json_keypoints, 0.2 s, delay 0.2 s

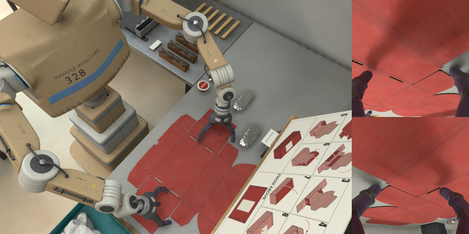R 590 -162 22, 31 43 -85, -71 70 9, 95, tips 0 -56 146, 0 56 146. L 576 179 20, 23 -38 -90, 76 64 -7, 125, tips 0 71 146, 0 -70 147. Base. Camera 736 -281 1070, -30 37 -88, 77 63 -1
{"right": {"points": [552.0, -213.7, 123.4, 630.2, -202.8, 16.2, 548.9, -121.9, 27.0], "thumb": [0.0, -56.3, 146.0], "index": [0.0, 55.5, 146.5]}, "left": {"points": [547.8, 224.4, 127.1, 631.1, 225.5, 14.2, 520.0, 132.4, 25.0], "thumb": [0.0, 71.5, 145.6], "index": [0.0, -70.5, 146.8]}, "base": [0.0, 0.0, 0.000]}

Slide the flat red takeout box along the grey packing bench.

{"right": {"points": [539.4, -205.7, 125.1, 608.1, -195.5, 11.5, 515.5, -126.9, 20.5], "thumb": [0.0, -56.9, 146.5], "index": [0.0, 55.8, 146.2]}, "left": {"points": [535.1, 221.6, 128.3, 605.0, 217.0, 10.0, 489.4, 149.7, 20.4], "thumb": [0.0, 70.3, 146.0], "index": [0.0, -70.7, 146.2]}}
